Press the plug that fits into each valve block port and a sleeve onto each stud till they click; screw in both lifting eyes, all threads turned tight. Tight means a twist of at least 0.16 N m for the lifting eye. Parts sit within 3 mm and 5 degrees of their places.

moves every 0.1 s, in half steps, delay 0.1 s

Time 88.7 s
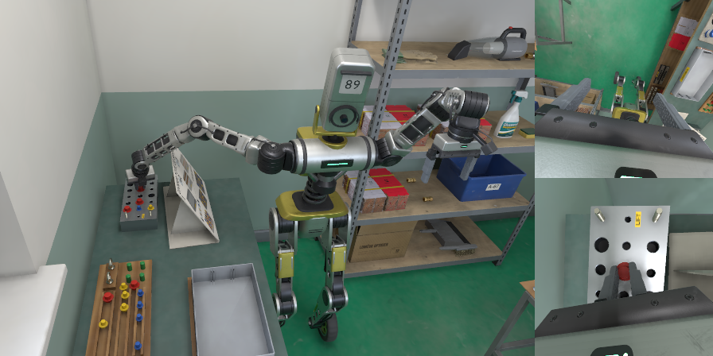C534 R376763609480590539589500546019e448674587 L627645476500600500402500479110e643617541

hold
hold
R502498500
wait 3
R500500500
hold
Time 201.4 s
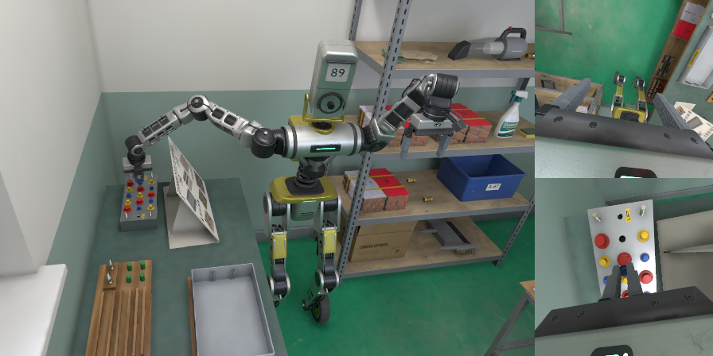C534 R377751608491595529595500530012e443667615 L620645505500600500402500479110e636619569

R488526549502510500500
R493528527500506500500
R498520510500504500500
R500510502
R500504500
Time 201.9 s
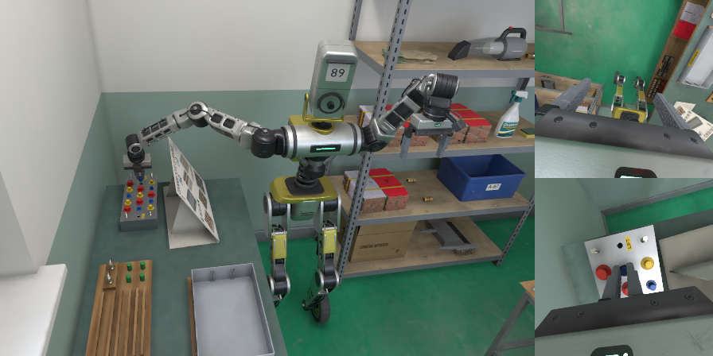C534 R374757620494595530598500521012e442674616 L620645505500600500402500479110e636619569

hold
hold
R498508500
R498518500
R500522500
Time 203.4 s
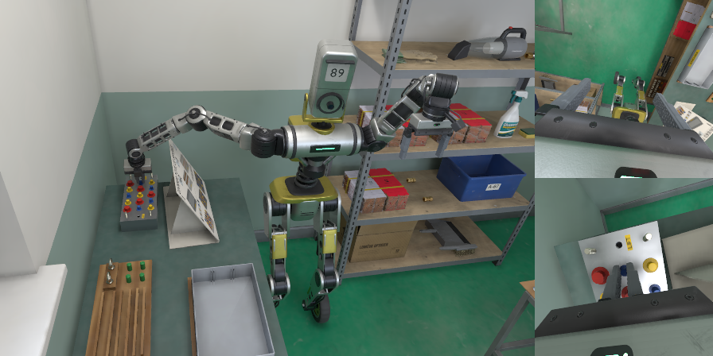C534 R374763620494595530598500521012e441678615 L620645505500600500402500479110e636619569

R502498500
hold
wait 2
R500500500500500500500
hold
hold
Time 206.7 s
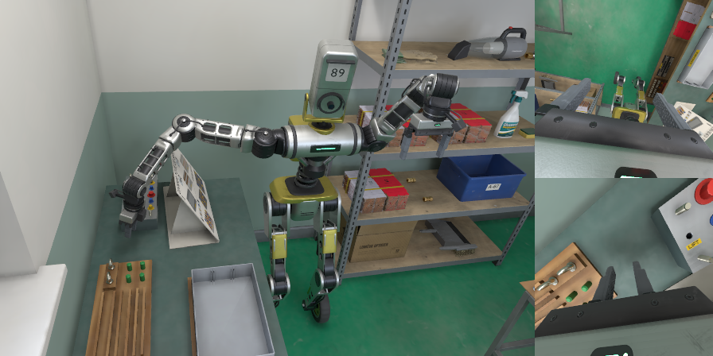C534 R388759528480598503513500599032e432675583 L620645505500600500402500479110e636619569

R517518405500462498500
R515518421500468498500
R509518445500478498500
R504518466498488500500
R501514486
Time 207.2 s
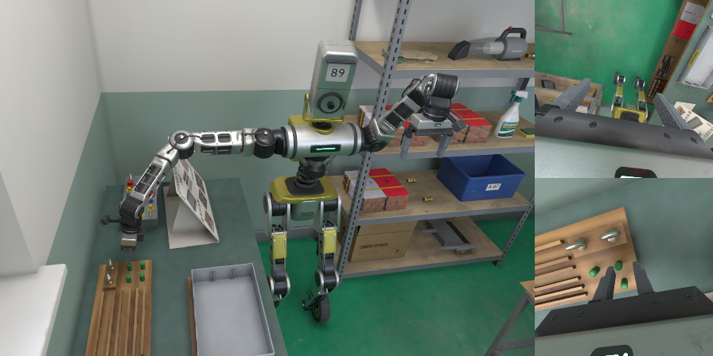C534 R392764504483598497481499598032e433682565 L620645505500600500402500479110e636619569

R500508498500498500500
R500504500
hold
hold
R500502500
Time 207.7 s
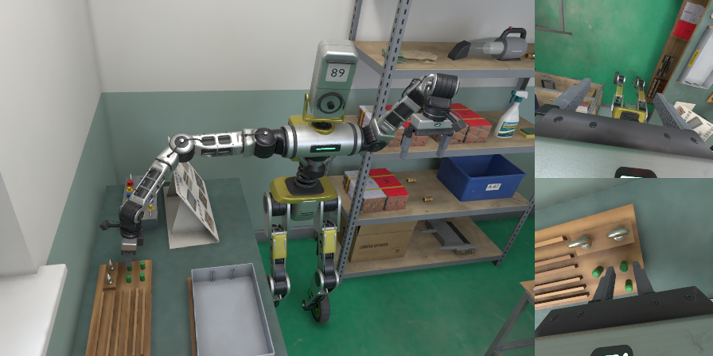C534 R393766502483598496479500598032e433683562 L620645505500600500402500479110e636619569

R502512500
R502522499
R500526498
R500524498
R500516500
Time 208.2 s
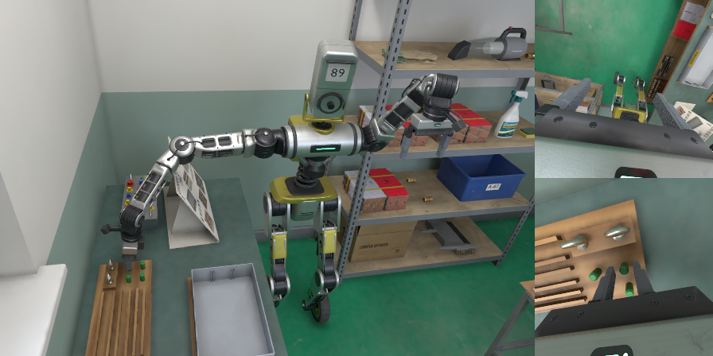C534 R393771502483598496479500598032e434684560 L620645505500600500402500479110e636619569

R500506502500502500500
hold
hold
R500498500500500500468
hold
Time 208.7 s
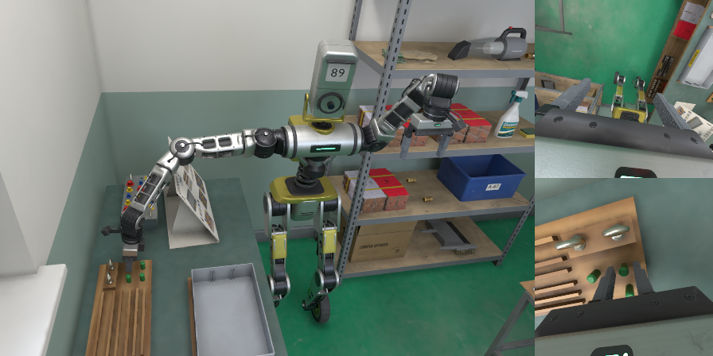C534 R393772502483598497480500598029e434684559 L620645505500600500402500479110e636619569

R500500500
hold
R500498500
R500482500
R499466504500502500500
R496462534500518500500
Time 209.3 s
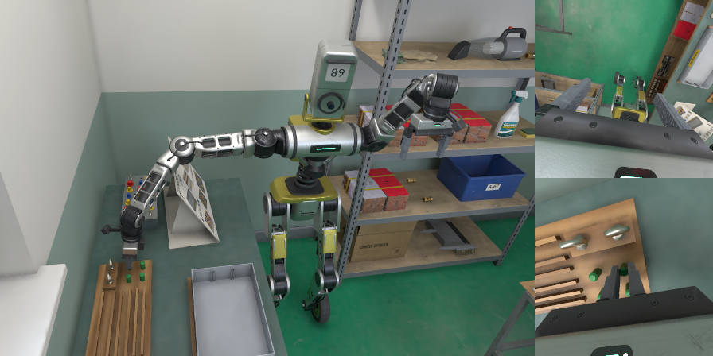C534 R393769502483598497480500598016e434684560 L620645505500600500402500479110e636619569

R494466566500538500500
R492470593500550500500e489478580
R493476605500554500500
R491480611500556498500
R491482613500558498500
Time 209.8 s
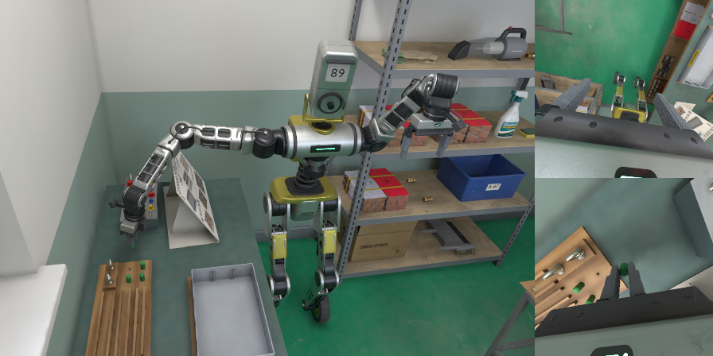C534 R391761524482598503520500598016e432678578 L620645505500600500402500479110e636619569

R491482611500558500500
R491484611500556500500
R491484611500556498500e517480566
R491484611500558498500e520482562
R494486610500558500500e521486559
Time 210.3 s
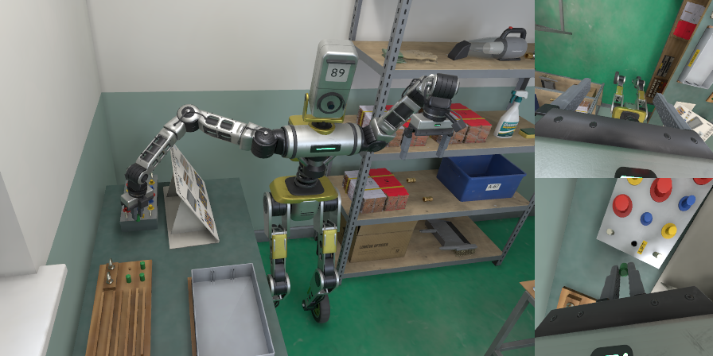C534 R389756555487599511568500573016e435670598 L620645505500600500402500479110e636619569

R493488612502556500500
R491488611500556500500
R491488611500556500500
R494488610500556500500
R492488609500556498500
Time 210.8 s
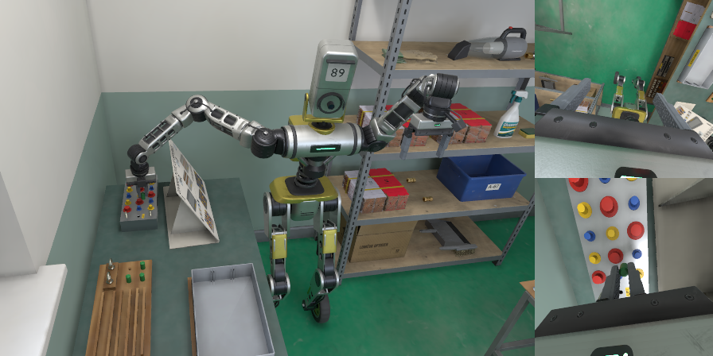C534 R387753585495598516596501527016e441666612 L620645505500600500402500479110e636619569

R491488611500556498500
R491490611502556500500
R494492610502556500500
R493494605500556500500
R493498595500550500500
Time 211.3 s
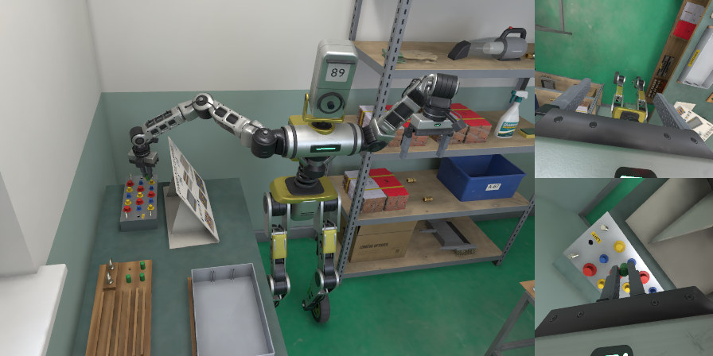C534 R385750613504598517598500479016e446667621 L620645505500600500402500479110e636619569

R495502581502542500500
R496506559502530500500
R497510538500518500500
R498510518500508500500
R499508506
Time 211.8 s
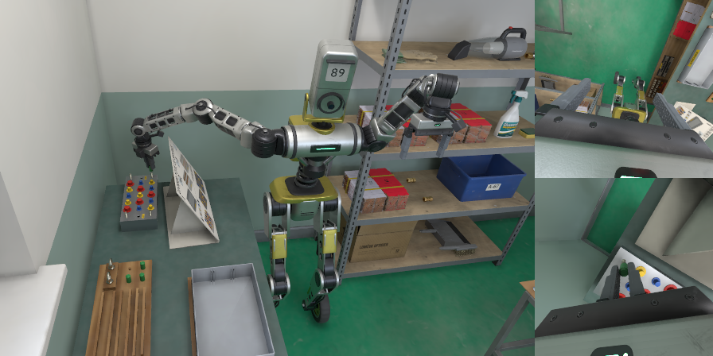C534 R383751633510599514584499446016e447674623 L620645505500600500402500479110e636619569

hold
hold
hold
R500506498
R500514498
R500526500
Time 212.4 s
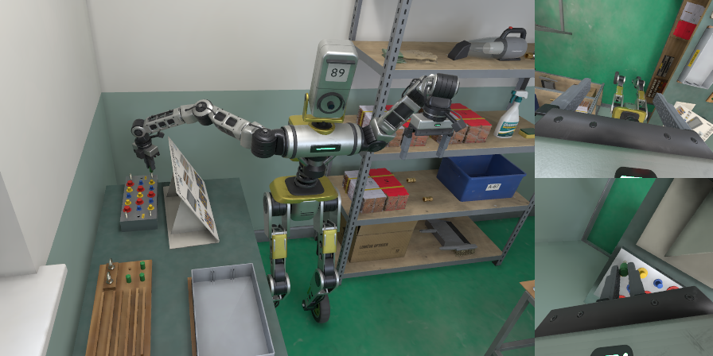C534 R383753633510598515584500446016e446675623 L620645505500600500402500479110e636619569

R500536502
R500544500
R500542502
R501528502
R501528502500500500500
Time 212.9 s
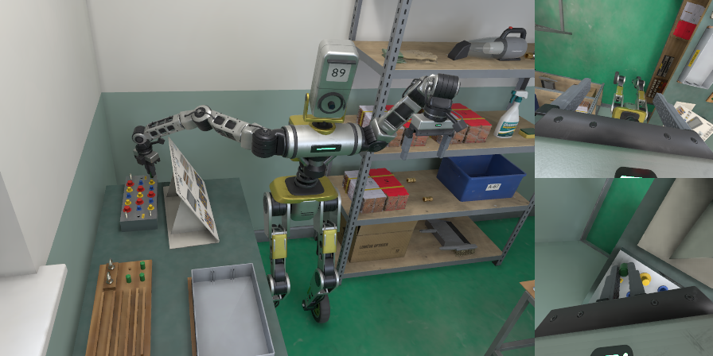C534 R383761633509598515584500446016e445681622 L621645504500600500402500479110e636618569

hold
R500520500
R500504500500500500500
R498490500
R500488500
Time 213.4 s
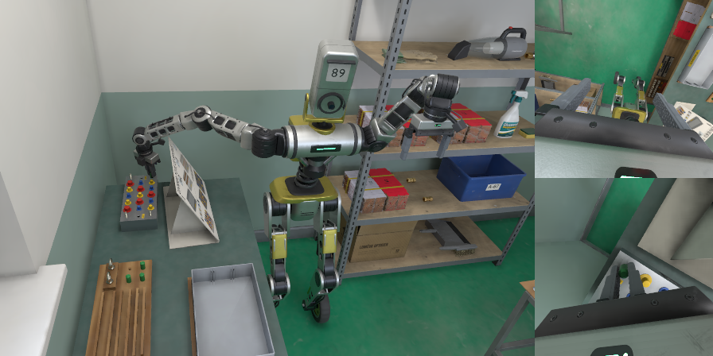C534 R383762633509598515584500446016e445681622 L621645505500600500402500479110e636619569

hold
hold
hold
R502498500
hold
hold
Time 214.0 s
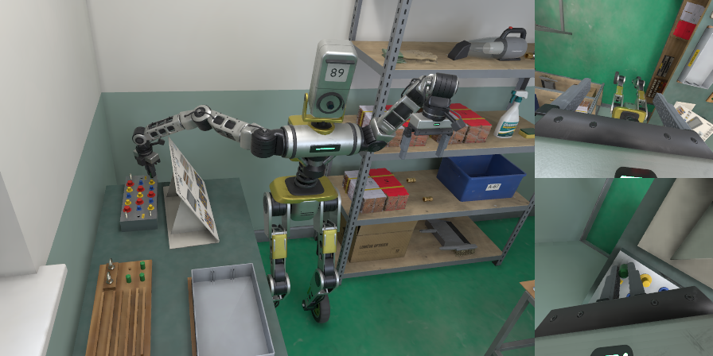C534 R383762633509598515584500446016e446681622 L620645505500600500402500479110e636619569

hold
R500500500
hold
hold
hold
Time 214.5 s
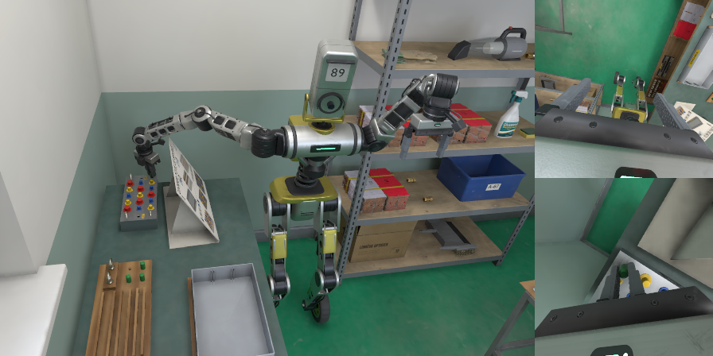C534 R383762633509598515584500446016e445681622 L620645505500600500402500479110e636619569

R500500500500500500517
hold
hold
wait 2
R500484500
R500460500
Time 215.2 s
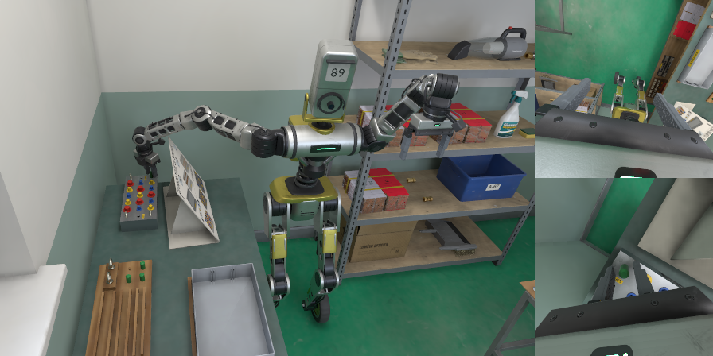C534 R383762633509598515584500446033e445681622 L620645505500600500402500479110e636619569

R500442490500494500500
R502432476502482499500
R506436450505474497500
R508446424505470497500
R509464403505468497500
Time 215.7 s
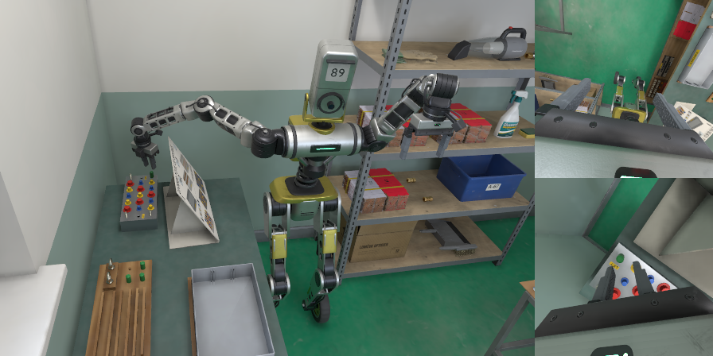C534 R384747627508598518590501456033e447669623 L620645505500600500402500479110e636619569

R509480395505468497500
R510490393505470497500
R510496393504470499500
R510502391504468499500
R510506391506468499500
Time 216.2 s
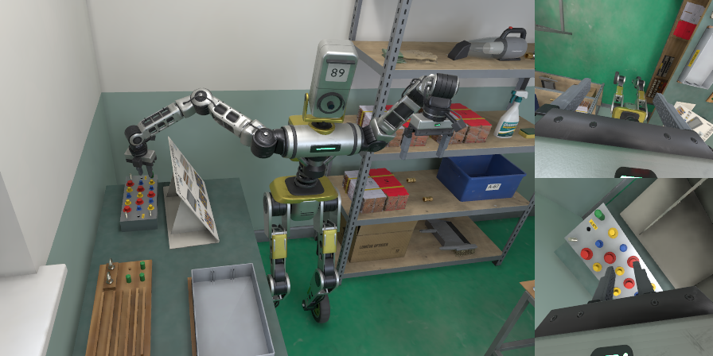C534 R387741599503597525599500484033e445660615 L620645505500600500402500479110e636619569

R510510393506468499500
R509512395504468499500
R508514393504468499500
R508516393506468501500
R508520393506468501500
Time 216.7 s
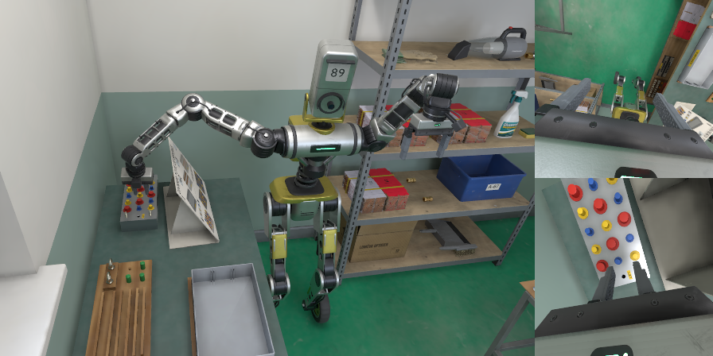C534 R389743569496595530599500515033e438661600 L620645505500600500402500479110e636619569

R510520393504468501500
R508520393503468503500
R507522395505468503500
R508524393505468503500
R508526393505468503500
